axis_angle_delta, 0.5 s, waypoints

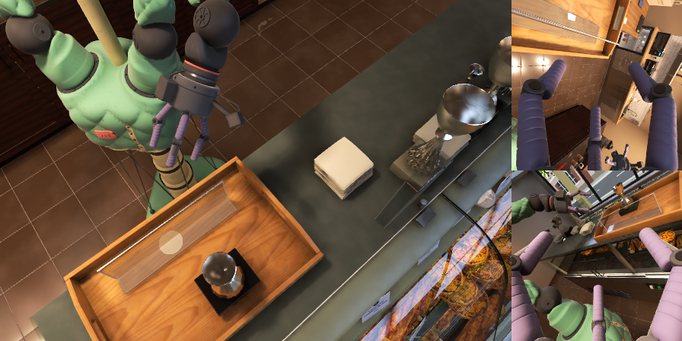R 384 -91 271, 29 95 -7, 95 -30 -12, 102. L 455 349 223, 69 -33 -64, 72 21 66, 80. Camera 758 556 799, -44 -8 -90, -9 99 -4

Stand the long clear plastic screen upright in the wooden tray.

done
